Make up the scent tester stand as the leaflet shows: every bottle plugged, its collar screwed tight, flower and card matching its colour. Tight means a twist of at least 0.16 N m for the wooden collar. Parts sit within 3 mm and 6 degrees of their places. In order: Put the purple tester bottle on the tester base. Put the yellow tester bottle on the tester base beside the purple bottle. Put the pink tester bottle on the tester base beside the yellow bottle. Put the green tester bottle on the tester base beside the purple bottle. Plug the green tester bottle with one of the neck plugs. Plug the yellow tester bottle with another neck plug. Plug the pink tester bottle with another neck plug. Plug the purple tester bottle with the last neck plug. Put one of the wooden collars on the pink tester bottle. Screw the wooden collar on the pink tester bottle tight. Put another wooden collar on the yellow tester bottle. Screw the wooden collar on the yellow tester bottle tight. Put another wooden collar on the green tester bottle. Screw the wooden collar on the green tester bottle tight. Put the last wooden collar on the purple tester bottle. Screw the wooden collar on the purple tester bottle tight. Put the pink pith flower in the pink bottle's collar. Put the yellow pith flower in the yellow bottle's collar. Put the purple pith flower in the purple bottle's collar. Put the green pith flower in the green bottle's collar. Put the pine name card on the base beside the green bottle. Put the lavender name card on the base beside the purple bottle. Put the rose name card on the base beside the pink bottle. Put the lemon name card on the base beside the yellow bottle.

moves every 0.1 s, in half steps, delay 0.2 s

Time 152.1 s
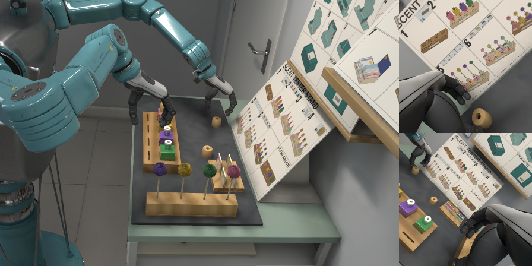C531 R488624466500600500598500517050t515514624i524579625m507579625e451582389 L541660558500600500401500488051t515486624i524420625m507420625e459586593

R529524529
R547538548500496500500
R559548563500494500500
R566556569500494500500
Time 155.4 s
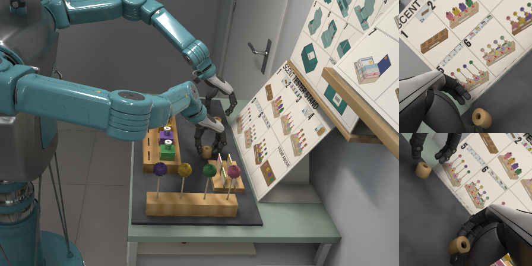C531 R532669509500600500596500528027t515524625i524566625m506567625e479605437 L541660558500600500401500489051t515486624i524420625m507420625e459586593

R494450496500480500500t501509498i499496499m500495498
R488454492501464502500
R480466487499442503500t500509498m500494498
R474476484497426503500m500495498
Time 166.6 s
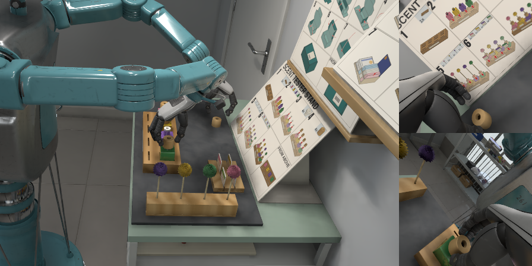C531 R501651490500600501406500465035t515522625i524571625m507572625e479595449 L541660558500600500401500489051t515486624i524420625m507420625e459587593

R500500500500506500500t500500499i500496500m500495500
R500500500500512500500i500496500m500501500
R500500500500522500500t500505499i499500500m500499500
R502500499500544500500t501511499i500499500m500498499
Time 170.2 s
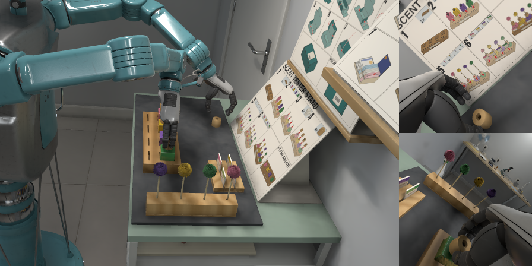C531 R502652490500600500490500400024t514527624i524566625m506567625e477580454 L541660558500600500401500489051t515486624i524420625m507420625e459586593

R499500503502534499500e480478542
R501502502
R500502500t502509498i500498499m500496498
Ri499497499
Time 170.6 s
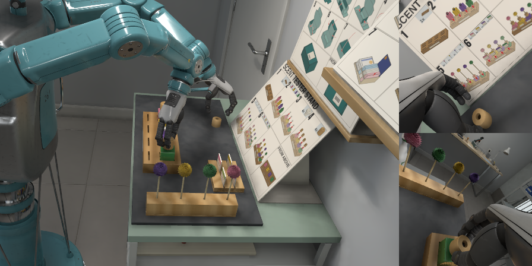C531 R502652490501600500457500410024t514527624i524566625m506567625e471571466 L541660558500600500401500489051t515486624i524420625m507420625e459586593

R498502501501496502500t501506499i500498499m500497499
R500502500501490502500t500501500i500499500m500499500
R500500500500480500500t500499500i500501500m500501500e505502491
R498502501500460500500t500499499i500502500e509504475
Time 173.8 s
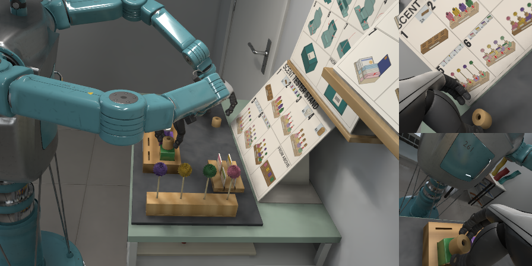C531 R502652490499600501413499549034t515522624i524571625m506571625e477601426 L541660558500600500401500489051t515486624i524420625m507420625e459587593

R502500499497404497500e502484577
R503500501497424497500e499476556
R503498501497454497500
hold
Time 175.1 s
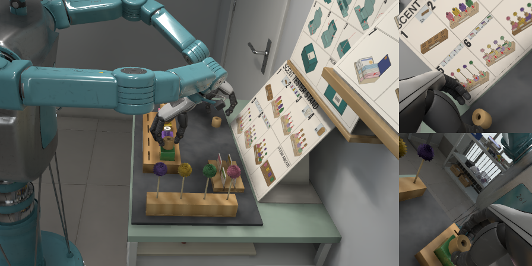C531 R502652490500600500406500467027t515526624i524569625m506568625e479596450 L541660558500600500401500489051t515486624i524420625m507420625e459586593

R502502499500568500500t501508498i499497499m500495499
R499502498500588500500t501509498i499495499e498500430
R499500498500602500500t502510498i499495499m500495499
R499500498500610500500e485496396
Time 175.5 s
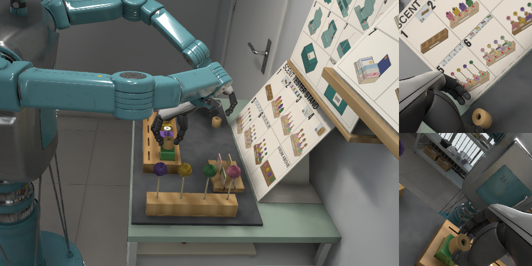C531 R502652490500600500400500506025t514528624i524569625m506567625e480597444 L541660558500600500401500489051t515486624i524420625m507420625e459587593

R499502498502610499500t502511497i499494499m500494498
R499502498502610499500e467486395
R500500500502610499500
R498500501502604499500
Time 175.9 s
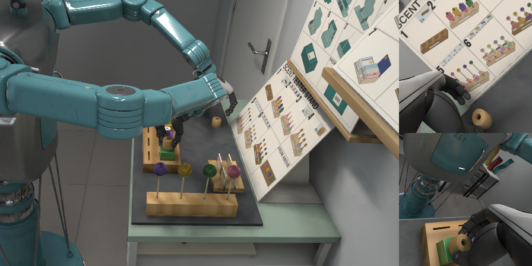C531 R502652490501600499434501575024t515528624i523568625m506567625e476596424 L541660558500600500401500489051t515486624i524420625m507420625e459587593

R500502500502598499500e464460441
R500502500502586499500e472442468
R498502501502570499500
R500502500500562500500e484438504
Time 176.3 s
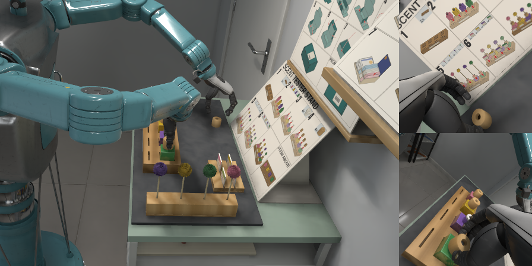C531 R502652490500600499504501600024t515528624i523568625m507566625e468590408 L541660558500600500401500489051t515486624i524420625m507420625e459587593

R500502500501560502500
R498502501501560502500e495470509
R498502501500560500500t502510498i500496499m500497499e502514495
R500502500500562500500t503509498e510540492
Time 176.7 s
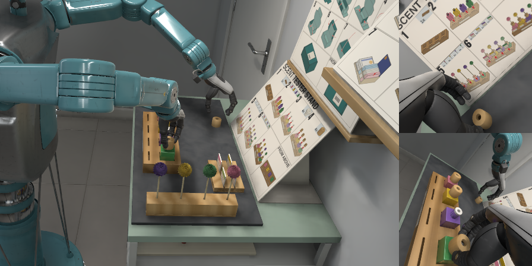C531 R501652490500600499548501588024t515528624i523567625m507566625e465576407 L541659558500600500401500489051t515486624i524420625m507420625e459586593

R500502500500570500500t503511498e518552502 Le499496498
R501502502499590498500t503512497i499495499m499495499
R503502501499606498500
R503502501499612498500
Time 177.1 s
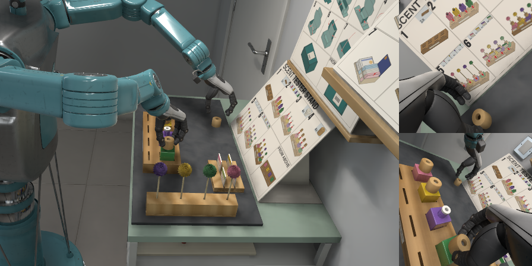C531 R501652490499600499584501554024t515528624i524568625m507566625e466582407 L541660558500600500401500489051t515486624i524420625m507420625e459586593

R502502499500612500500m500496499
R502502499500612500500e530494602
R503502501497612499500 Le500506504
R501502502496612500500e515496604
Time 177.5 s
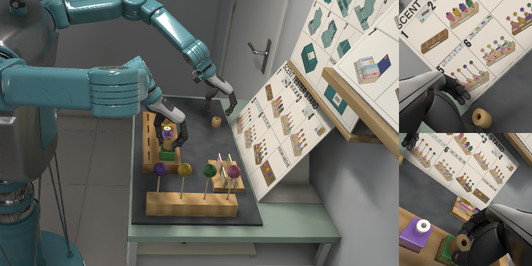C531 R501652490499600501597501477024t515527624i523567625m506566625e474584422 L541660558500600500401500489051t515486624i524420625m507420625e459586593

R500504500498610501500e503480595
R500502500500610500500e500490582
R500502500498602501500e499504563
R499502498499584503500e498502550
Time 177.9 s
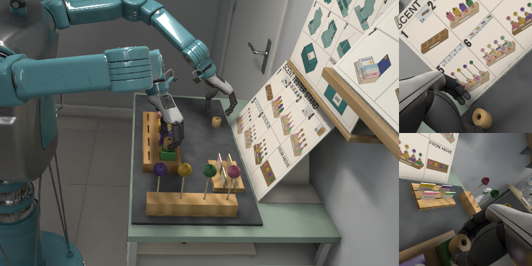C531 R502652490501600501550500414024t515528624i523567625m506566625e477581443 L541660558500600500401500489051t515486624i524420625m507420625e459587593

R499502498499570503500e497500536
R497504499499562503500e490480545
R497504499499562503500e470444566 Le499496498
R497504499500564500500e462440578
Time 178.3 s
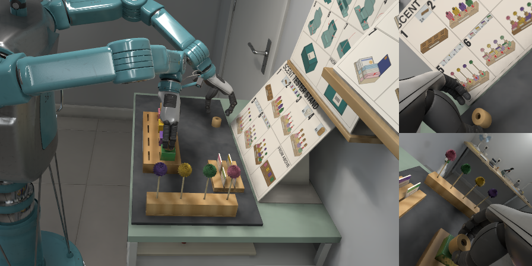C531 R502653490500600500493500400024t515527624i523567625m506566625e477581453 L541660558500600500401500489051t515486624i524420625m507420625e459587593

R502502499502546499500e471464552
hold
R500502500501504502500
hold
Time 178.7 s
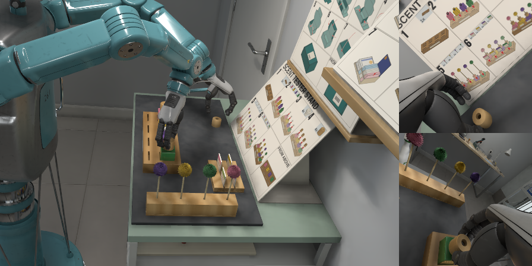C531 R502653490501600500458500409024t514527624i523567625m506566625e471571466 L541660558500600500401500489051t515486624i524420625m507420625e459587593

hold
R500502500501494504500t504510498m500497499
R498502501501484504500t501504499i500498499m500499499e505504491
R498504501501466502500t499500500i500501500m500501500e508504477
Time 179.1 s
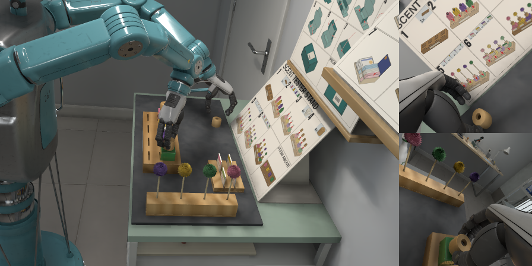C531 R502653490501600499458500409024t514527624i523567625m506566625e471571467 L541660558500600500401500489051t515486624i524420625m507420625e459587593

R497504499499446503500t499499500i500501500e512506470
R497502499499420503500t499498500i500502500m500502500e514506449
R498500501501402502500t500498500i500503500m500502500e513502441
R501500502501394502500t500498500m500503500e512504433
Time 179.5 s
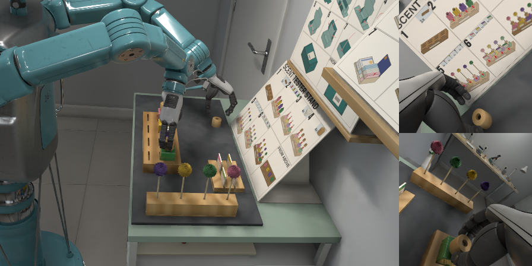C531 R502653489500600499488499401028t514525624i523568625m506567625e472571463 L541660558500600500401500489051t515486624i524420625m507420625e459587593

R499500503501392502500i500501500e512512418
R500500500500392500500e507510415
R502498499502392499500t500499500m500501500
R500500500500392500500
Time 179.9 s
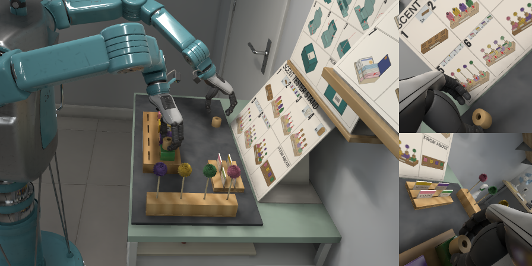C531 R502653490499600500562500421033t514523624i523571625m506570625e475573448 L541659558500600500401500489051t515486624i524420625m507420625e459587593

R500500500500392500500e481492404
R500500500500392500500
R502500499501392502500e471504404
R502500499501396502500t501500500
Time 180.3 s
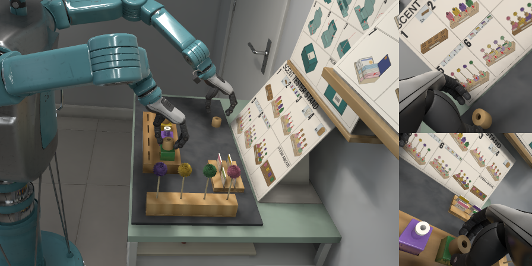C531 R501653490500600499600500491034t514522624i523571625m506571625e472572429 L541660558500600500401500489051t515486624i524420625m507420625e459587593

R501500497503402501500e470502435
R501500497503416501500
R504498499503432501500
R504498500500444500500
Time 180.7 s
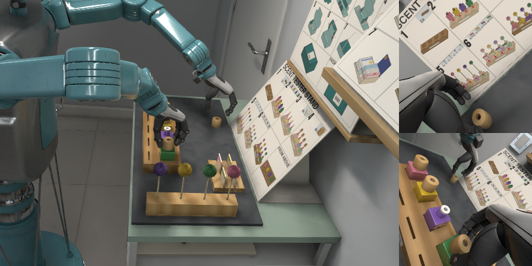C531 R501653490500600499579501561034t515522624i523571625m506571625e466573412 L541660558500600500401500489051t515486624i524420625m507420625e459587593

R504500500500446500500e502520488
R504500500500442500500e509558475
R504500499500438500500
R499500498500438500500
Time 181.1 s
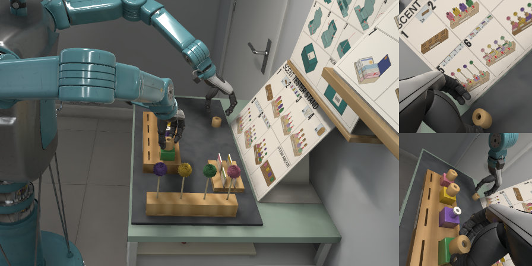C531 R501653490500600499546501589034t515522624i523571625m506571625e464573409 L541660558500600500401500489051t515486624i524420625m507420625e459587593

R498502501500430500500
R501500502500412500500
R500500500501398502500i500501500e537546554
R500500500501394502500
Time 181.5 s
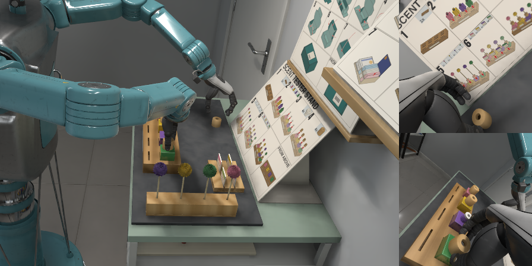C531 R502653490500600499498501600034t515522624i523571625m506571625e467587407 L541660558500600500401500489051t515486624i524420625m507420625e459586593

R501500502500392500500
R499500503499390498500e534514603
R498500501499390498500
R500500500497390499500e516496606
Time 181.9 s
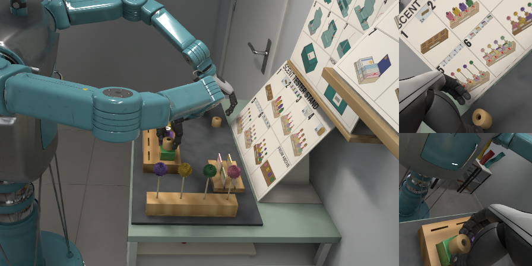C531 R502653490500600500427500569034t515522624i523572625m506571625e475596421 L541660558500600500401500489051t515486624i524420625m507420625e459587593

R502502499497396499500
R503500501497414499500
R502500499497438497500
R502500499497468497500
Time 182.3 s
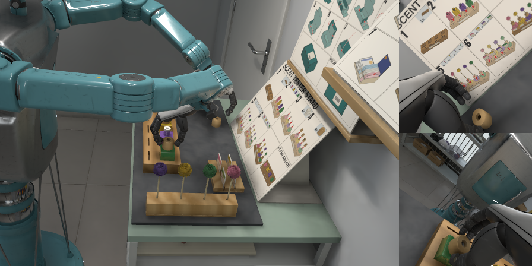C531 R501653490499600501400499499034t515522624i523572625m506571625e479597442 L541660558500600500401500489051t515486624i524420625m507420625e459587593

hold
hold
Rt500502500i500499500m501499500
R500500500500502500500t500505500i500496500m501495500
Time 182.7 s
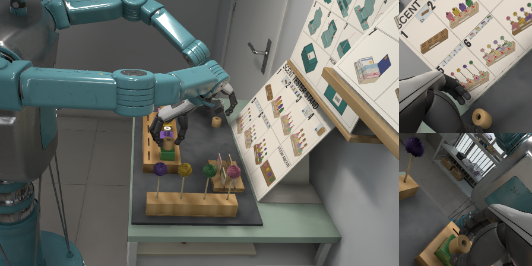C531 R502653490500600500402500478034t515522624i523572625m506571625e480597448 L541660558500600500401500489051t515486624i524420625m507420625e459587593

R500500500500504500500
R500500500500506500500t500505500i500496500m500495500
R500500500500510500500t500499500i500496500m500501500
R500500500500522500500e502496488
R502500499499544498500t501508498i500498499m499495498
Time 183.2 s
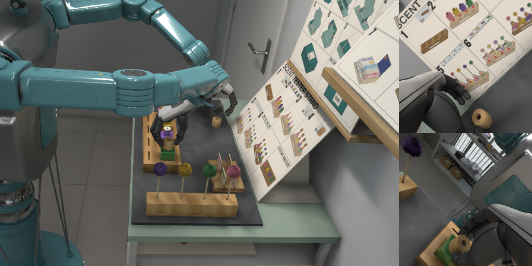C531 R502653490500600500402500481027t515526625i524568625m507568626e480597447 L541660558500600500401500489051t515486624i524420625m507420625e459587593

R501500497499568498500t501515497i499496499m499492498
R499502498502590499500t501511498i499497499m500494499e494498419
R500502500502604499500t501511497i499495499m500494498
R500500500500610500500t501512497i499494499m500492498e478492397
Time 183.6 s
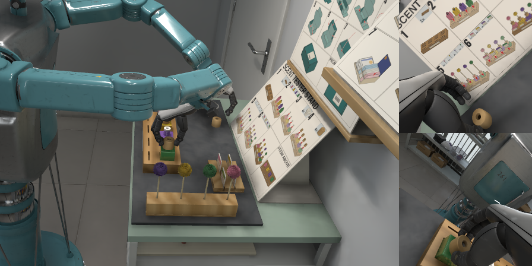C531 R502653490501600499401501512025t515527624i524567625m506567625e479597441 L541660558500600500401500489051t515486624i524420625m507420625e459587593

R502500499502612499500t501514496i499493498m500491497
R502502499502612499500t501516496i499492498m500491497e460476400
R500502500502610499500t501518494i499491497m500490496
R500502500502600499500t501520494
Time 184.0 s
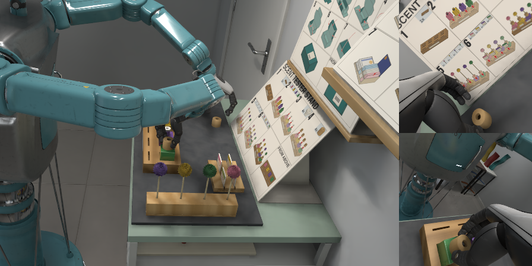C531 R502653490501600499439501579024t515528624i524567625m506567625e475595420 L541660558500600500401500489051t515486624i524420625m507420625e459587593

R502502499502588499500m499490496e471446464
R502500499502578499500e475422491
R500500500502568499500
R499502498500560500500e487432522
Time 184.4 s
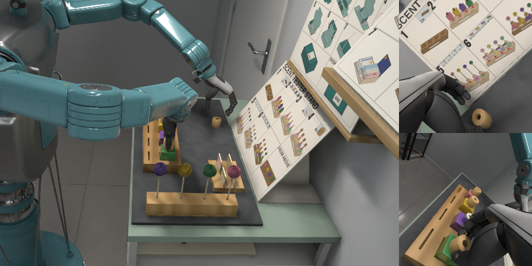C531 R502653490500600499508501600023t515528624i524566625m507567625e467586407 L541660558500600500401500489051t515486624i524420625m507420625e459587593

R497502499501554502500t501518495e493462516
R500502500501558502500t501513497i499494499m500492498e500498500
R500502500500568500500t501514496m500492497e510536492
R502502499499580498500t501516495i498493498e519548499
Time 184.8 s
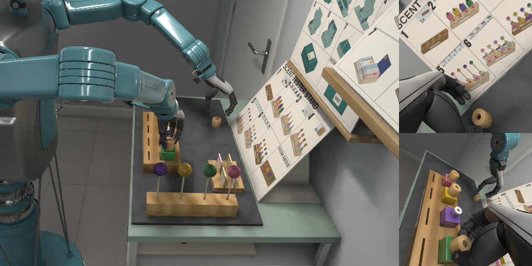C531 R501653490500600499551501586023t515528624i524566625m506567625e464572410 L541660558500600500401500489051t515486624i524420625m507420625e459587593

R504502499501590497500t502519494i498492498m500490496
R504500499501602497500i498491497
R503502501500610500500i499491498e537494587
R503502501500612500500t501519494
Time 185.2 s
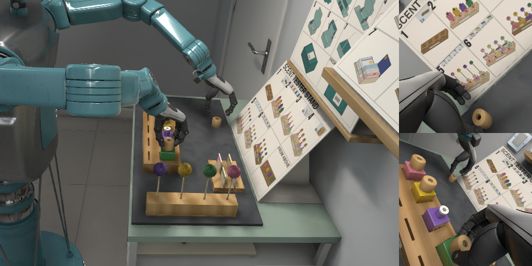C531 R501653490500600500589500545023t515528624i524566625m506567625e468579411 L541659558500600500401500489051t515486624i524420625m507420625e459587593

R502500499497614499500e529500607
R502502499497614499500e522500603
R500502500499606498500
R500500500500594500500e509514572
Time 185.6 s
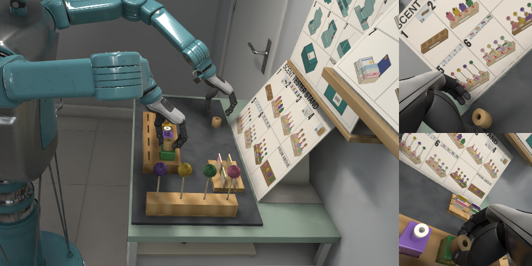C531 R502653490500600500594500466023t515528624i524566625m506567625e475579430 L541660558500600500401500489051t515486624i524420625m507420625e459587593

R499500498498582501500
R499500498498572501500t507519495m500489496
R500502500500560500500t509519495
R500502500500552500500e498500529
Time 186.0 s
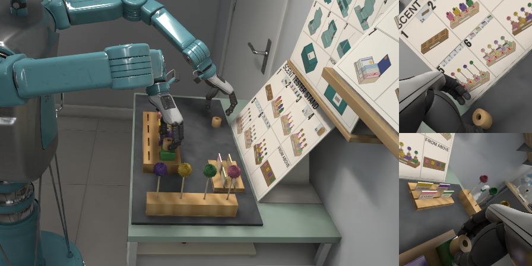C531 R502653490500600500549500413023t510528624i524565625m507567625e477581445 L541660558500600500401500489051t515486624i524420625m507420625e459587593

R500500500500544500500t512520494e495486530
R500500500500538500500
R500500500500528500500
Rt511519494i497490497m499492497
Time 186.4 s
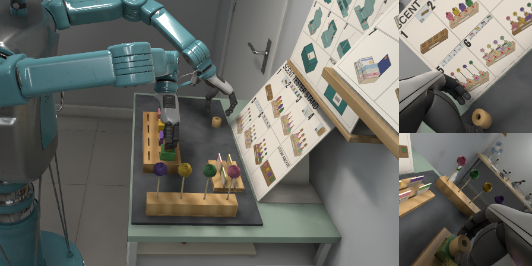C531 R502653490500600500512500401023t509528624i525565625m507566625e477582452 L541660558500600500401500489051t515486624i524420625m507420625e459587593

hold
hold
R502502499t509514497i498492498m499494498 L500510500t500497500i500503500m500503500
Rt503505499i500497499m500498499 L500522500t500495500i500505500m500505500
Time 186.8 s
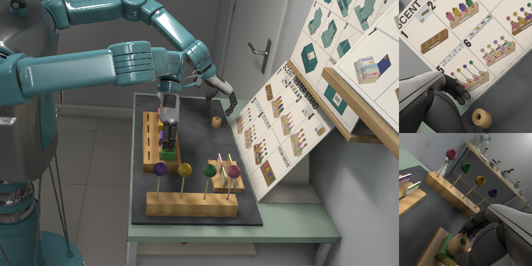C531 R501653490500600499499499400022t511529623i524566625m507565625e477583453 L541660558500600500401500489051t515486624i524420625m507420625e459587593

Rt500499500i501500500m500501500 L500532500i500505500m500505500
Rt500499500i500501500m501502500 L500536500t500496500i500505500m500505500
Rt501498500i500502500m500502500 L500532500t500496500i500505500m500505500
R502498499t501498500i500503500m500503500 L500522500t500496500i500505500m500505500
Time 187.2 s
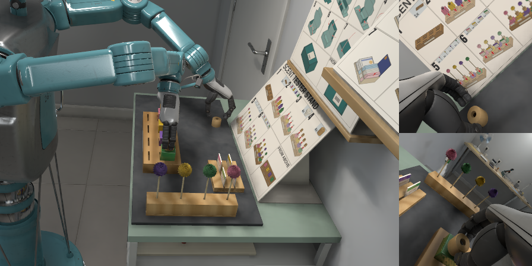C531 R501653490500600500499500400024t510527624i524567625m507566625e477583453 L541665558500600500401500489042t515482624i524425625m507425625e459589593

R502480499t502494500i500506500m500506500e494478500 L500512500t500496500i500505500m500505500
R499462498500498500500t503488500i500511500m500511500e488458503 Lt500496500i500505500m500505500e498510505
R496458489500486500500t505487500i500508500e488456485 Lt500496500i500504500m500505500
R493462477500470500500t503493501m500506501e489458466 Lt500496500i500505500m500505500
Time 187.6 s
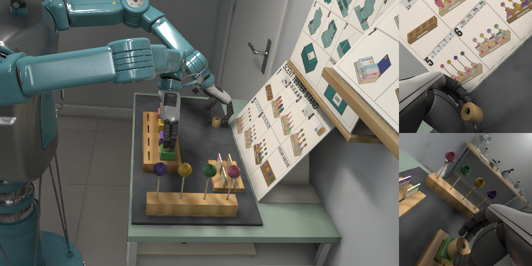C531 R502650490500600500499500400034t511522624i524572625m507571625e477581453 L541669558500600500401500489031t516478624i524432625m507431625e460592592

R489464461500452500500t502498501e488462438 Lt499501500i500505500m500501500
R484466448498436501500e487470413 Lt500496499i499501500m500502499
R482464438499424503500t500501500i499501500e478470395 Lt500490498i499502499m500504498
R482462434501418502500e465472378 L500498500t501487497i499503499m500505498
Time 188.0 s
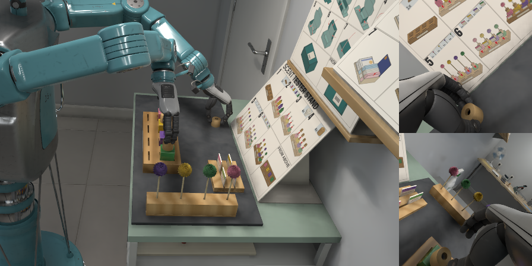C531 R500642484501600500527500404051t515513625i524579625m507579626e474572446 L541669558500600500401500489027t515477625i524436626m507434626e460593593

R480462433500416500500e451478365 L497482499t501491498i500503499m500504499
R479462431500416500500e436492360 L495464493500494500500t501490498i500505499m499505498
R479462431498416501500e421512355 L484462481499482503500m499506498e498478494
R480464433498418501500e409534358 L471468464499468503500
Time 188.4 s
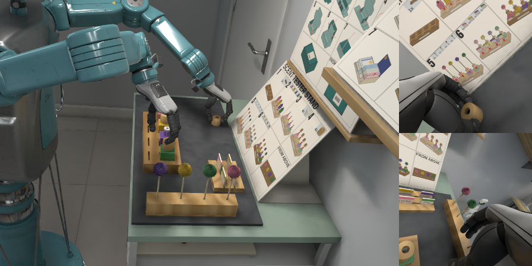C531 R496634470501600500577500436050t515514625i523579625m507579626e467566420 L541666558500600500401500488025t516474624i524435625m507434625e460592593

R483468440499426503500e407550375 L457470446500452504500
R486472449499436503500e416556402 L447466433500440504500t501488497i499506498
R490478463500452500500e436546435 L440466425498432505500t501487497m500506498e516488438
R494486474500468500500 L435464423498428505500
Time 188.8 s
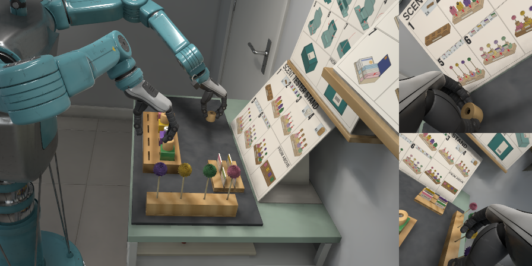C531 R491626456500600500599500489050t515514625i523579625m507579626e448572391 L533659549498600499408498461024t516474624i524435626m506435625e460586589

R497494488500484500500 L432466421496426506500
L433464419495426504500i498506498
R499500498 L433466419495426504500
L432466420495428504500e506524422
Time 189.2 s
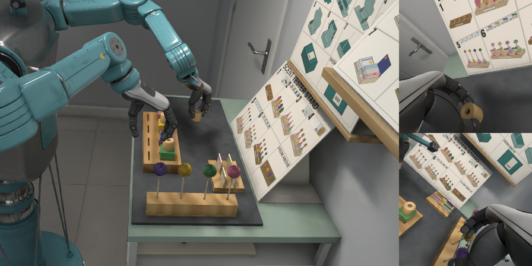C531 R490624452501600500600499509050t515514625i523579625m507579626e437580381 L519651533497600495440494420024t516474624i524435625m506435625e463584574

L436468424495432504500e504536429
L443472432495438504500e498522434
L454482445496450501500e493506445
L465494460498464501500e493504462
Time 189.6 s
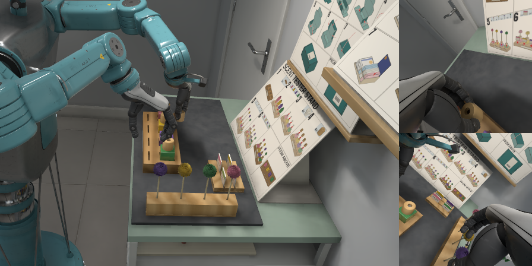C531 R490624451501600500600499509050t515514625i523579625m507579626e437580381 L506644517499599490488490401024t516474624i524435625m506435625e464587558

L480512478498478501500e496508480
L492526490
L499522498
L499508498499500503500
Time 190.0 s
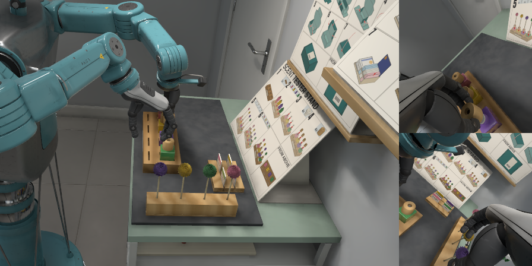C531 R490624451501600500600499509050t515514625i523579625m507579626e437580381 L499644509502599488511488401024t516474624i524435625m506435625e463588550

hold
L500500500500500500500
hold
L501502502
L499506503
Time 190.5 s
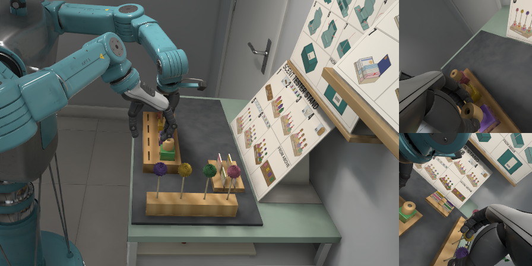C531 R490624451501600500600499509050t515514625i523579625m507579626e437580381 L499646509501599488512488401024t516474624i524435625m506435625e463590549

L498510505503500501500
L498512505
L501508502
L501504497502508499500
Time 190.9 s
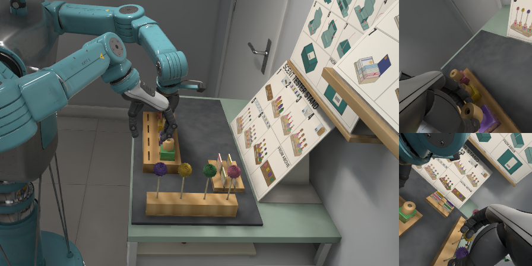C531 R490624452501600500600499509050t515514625i523579625m507579626e437580381 L499647510501599489512489401024t516474624i524435625m506435625e463591549

L502504493504518499500
L501504491510534498500
L499508492515550500500
L500512494515564500500t499488497e502502510
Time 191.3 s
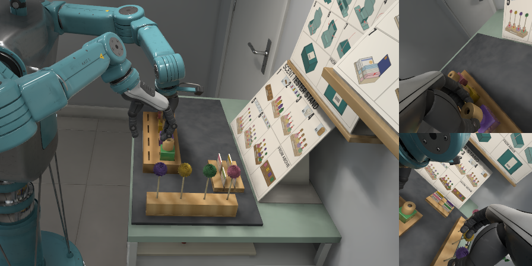C531 R490624452501600500600499509050t515514625i523579625m507579626e437580381 L499648509501600491503491400024t516474624i524435625m506435625e463591549

L499516496511574500500e508514531
L500512500506586498500e510508558
L500510500502596499500e509510578
L500504500500604500500e505502588
